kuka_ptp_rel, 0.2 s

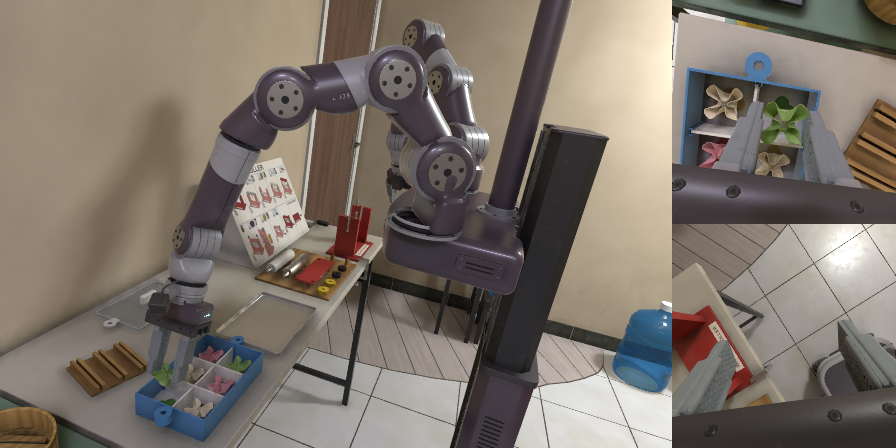R joints 36 31 6 146 68 -28 -174, 207 -417 231, -16 -42 -89, -94 35 0, 94. L joints 28 39 55 66 124 -19 119, 394 435 81, -1 31 -95, 100 6 1, 38. Torso joints 859. Base. Camera -31 905 575, 31 -89 -32, -92 -37 13

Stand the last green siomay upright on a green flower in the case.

L: PTP_REL {A1 0.12, A2 2.27, A3 0.10, A4 -2.07, A5 -0.77, A6 0.23, A7 0.47}
L: GRIP(34.9)
